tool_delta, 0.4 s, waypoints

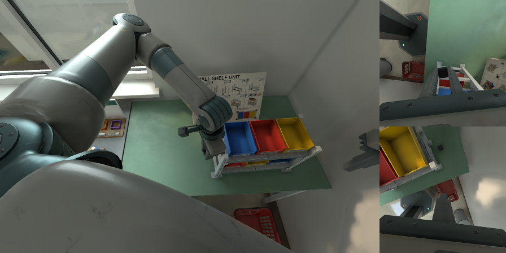R 524 524 169, -1 100 0, 90 1 -45, 0. L 64 592 246, 1 100 0, -33 0 94, 27. Base. Head 27 58. Camera 871, 0 85 53, 100 0 0

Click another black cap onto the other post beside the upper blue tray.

R500501500 L438468471501501527473 B500500500
